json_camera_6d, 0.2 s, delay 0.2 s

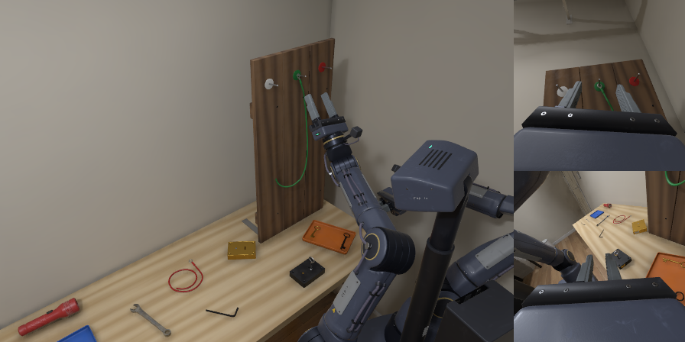R 342 135 1198, -89 46 -9, -20 -20 96, 22. L 177 -214 1139, -34 -93 12, 74 -19 64, 65. Base. Camera 1760, -4 -84 -54
{"right": {"position": [0.342, 0.135, 1.198], "rotation": [-0.420, -0.868, -0.265, -0.198, -0.198, 0.960], "gripper": 0.022}, "left": {"position": [0.177, -0.214, 1.139], "rotation": [0.575, -0.310, -0.757, 0.743, -0.191, 0.642], "gripper": 0.065}, "base": [0.000, 0.000, 0.000]}

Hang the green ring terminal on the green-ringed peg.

{"right": {"position": [0.342, 0.135, 1.198], "rotation": [-0.420, -0.868, -0.266, -0.197, -0.199, 0.960], "gripper": 0.022}, "left": {"position": [0.208, -0.178, 1.110], "rotation": [0.574, -0.310, -0.757, 0.743, -0.191, 0.642], "gripper": 0.110}, "base": [0.000, 0.000, 0.000]}
